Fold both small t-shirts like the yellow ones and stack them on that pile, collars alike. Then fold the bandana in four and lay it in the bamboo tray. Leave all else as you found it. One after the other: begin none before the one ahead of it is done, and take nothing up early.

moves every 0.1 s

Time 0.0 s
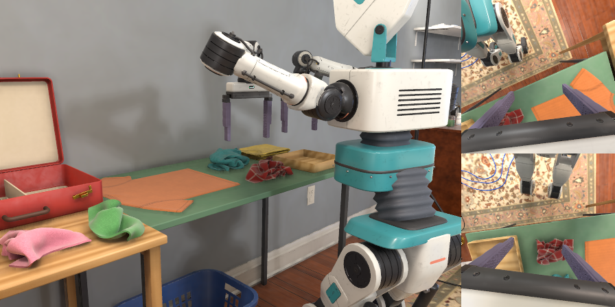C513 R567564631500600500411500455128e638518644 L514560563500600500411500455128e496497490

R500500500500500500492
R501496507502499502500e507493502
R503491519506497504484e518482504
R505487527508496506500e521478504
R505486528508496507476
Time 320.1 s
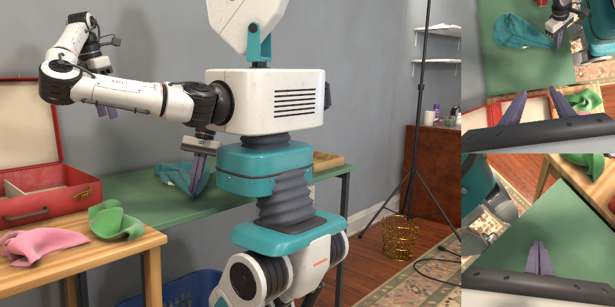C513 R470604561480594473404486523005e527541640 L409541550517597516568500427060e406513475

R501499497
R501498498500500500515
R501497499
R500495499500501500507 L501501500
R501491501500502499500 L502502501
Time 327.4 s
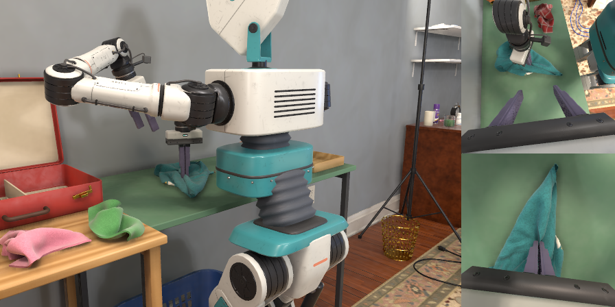C513 R458605612499600500405499469003e527536641 L433554576528592526568500427080e403515488

hold
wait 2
R501490500
R503479500
R505476500500500499500
R506478499
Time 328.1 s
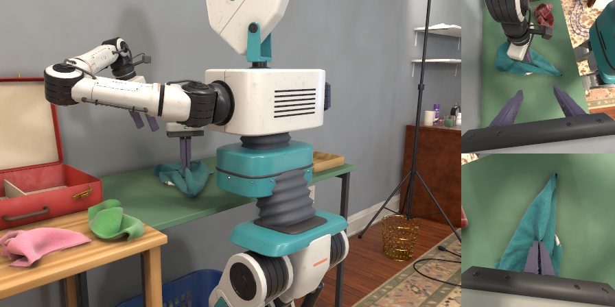C513 R460597611500600500405500469003e528532642 L433554576528592526568500427080e403515488

R506481499
R508484499500501500500
R509486499500503500500
R510487499500505500500
R512489498500505499500
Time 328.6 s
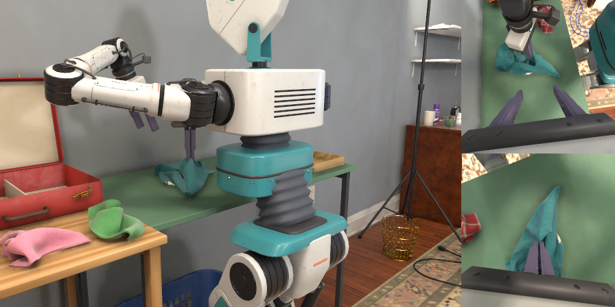C513 R464588611500600500403500474003e531528644 L433554576528592526568499427080e403515488

R514490498500505499500
R516491498499506500500
R518492497499506500500
R520494497500506500500
R519496497500505499500e513495506
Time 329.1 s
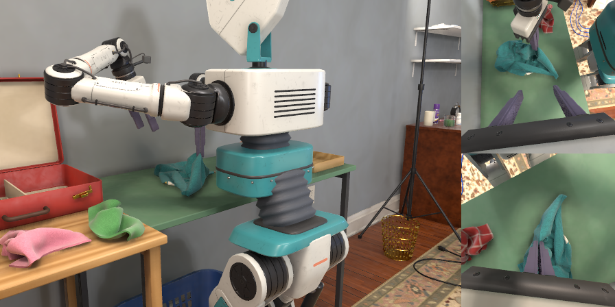C513 R474584609500600500401500485003e537526647 L433554576528592526568499427080e403515488

R512498498500503499500
R504499499
hold
hold
hold
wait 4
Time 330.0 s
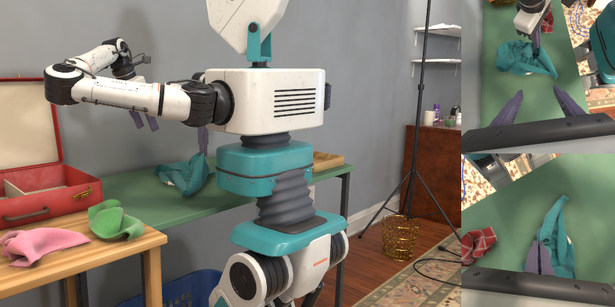C513 R476584609500600500401500486003e539525648 L433554576528592526568500427080e403515488

R504501498500502500500 L501503502497495500497
R509501497500504500500 L503506505494491499493
R511502497500505500500 L504508506493490499500e500494512
R510503497500505500500 L503509505493490499491e501492512
R510504497500504500500 L503509505494489499500e500497510
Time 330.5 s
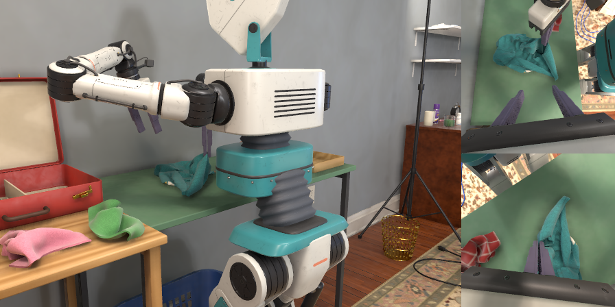C513 R480585608500600500400500493003e542526649 L435557578526594520578492438071e403512493

R511505497499504500500 L504509506494489499497e500498512
R511506498499505500500 L505509506493490499500
R510506498500505500500 L505509506493490499497
R510506497500504500500 L504509505494490499500
R510506497500504500500 L504510505494490499496
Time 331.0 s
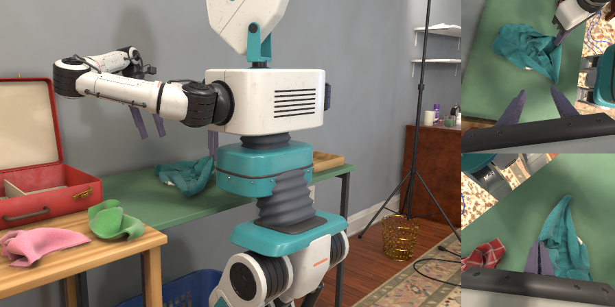C513 R486588606500600500400500501003e546528651 L437562581525596513588483456065e403511500

R510507498500504500500 L505510506494489500500
R510508498500505500500 L505510507495489501500
R510510498500505499500 L505510507496489501500
R510512498500504499500 L505511507496489501495
R510513498500504500500 L506511507496489502500
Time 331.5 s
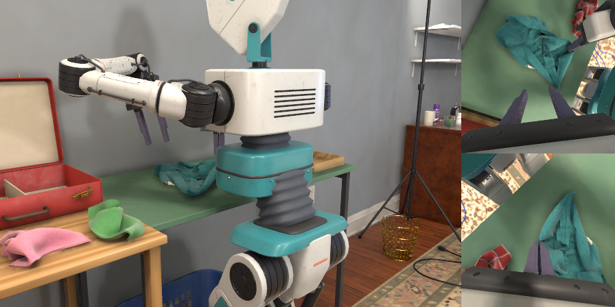C513 R491593605500600500400500510003e550530652 L440568585522597509595481477056e404511507

R510513498500505500500 L507511507496489502497
R510515499500505500500 L506511507496489501500
R510516499500504500500 L506512507496489501497
R509517499500504500500 L506512508496490501500
R509516498499504500500 L506511507496490501500
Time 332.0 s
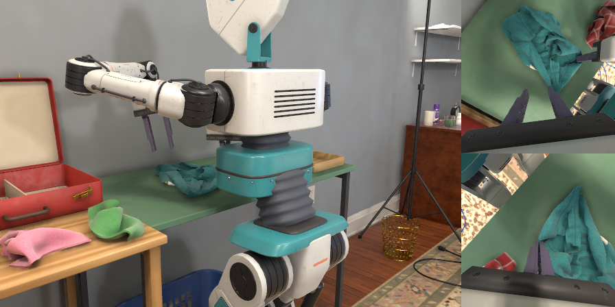C513 R496601604500600500402500518003e554535652 L443574589518598505598482499050e406510515

R506510499500503500500 L504507504
hold
R500500499500500500500 L500500500
L500500500500500500500
L500500500
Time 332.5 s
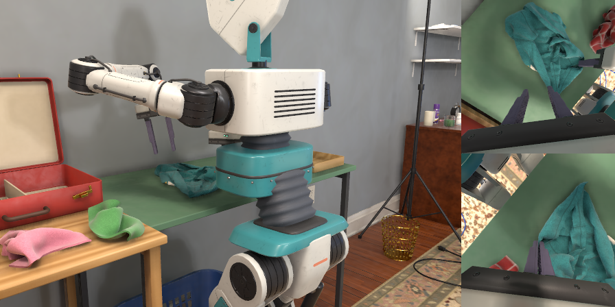C513 R498604604500600500402500521003e555536652 L444576590517598504598483505050e406511517

hold
L501501500500500500496
R500499501499500502500 L506506501
R500499501499500503500 L512512503500500499493
R500500500498500503500 L515514504
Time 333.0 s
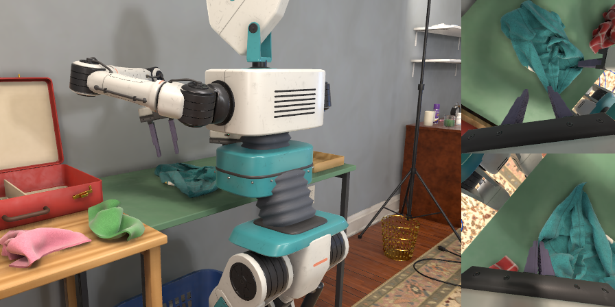C513 R498603604497600499402498521003e557536653 L448580591518598503598482505047e406512519

R500500500498500503500 L514515503499500499500
R500500500498500503500 L514516503499500499497
R500500500499500503500 L514516503500500499494e503503510
R500500500499500503500 L515516502500500499500
R500500500498500504500 L515516502500500499497
